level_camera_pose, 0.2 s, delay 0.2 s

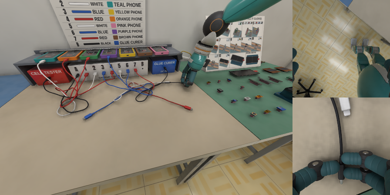R 184 249 405, -18 98 4, 19 0 98, 3, tips 0 -11 128, 12 8 129, -12 10 130. L -401 -236 -157, 0 100 0, 70 0 72, 126, tips 0 75 145, 12 -74 147, -12 -74 147. Base. Head -46 39. Camera 254, 0 63 78, 100 0 0
R546562351482598504519500598003t500500500i500500500m500500500 L400441211500600500570500572126t500500500i500500500m500500500 B500500500 E500500

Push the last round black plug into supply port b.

R546557351491600502519499598000t500514490i500489493m500486492 E501500
